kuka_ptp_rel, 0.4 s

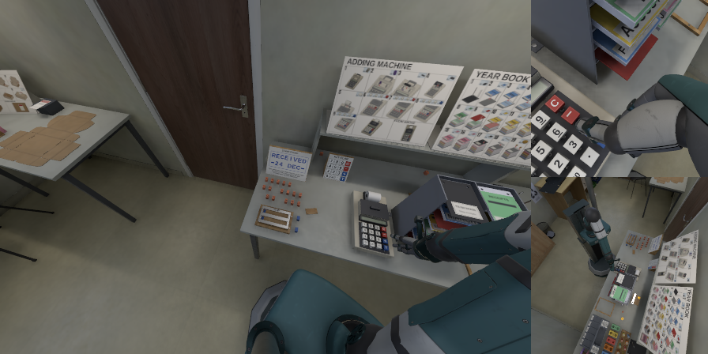R joints 14 31 129 4 55, 472 -68 110, 1 51 -86, 41 -78 -46, 0, tips 53 39 119, 19 56 124, 6 37 91. Torso joints 707. Base. Camera -2 218 850, 46 36 -81, 62 -79 0

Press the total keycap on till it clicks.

PTP_REL {A1 4.89, A2 -9.81, A3 7.40, A4 5.82, A5 0.16}
GRIP(68.3)
SET_thumb({thumb_x -10.4, thumb_y -35.9, thumb_z -1.6})
SET_index({index_x -1.1, index_y 28.4, index_z -0.8})
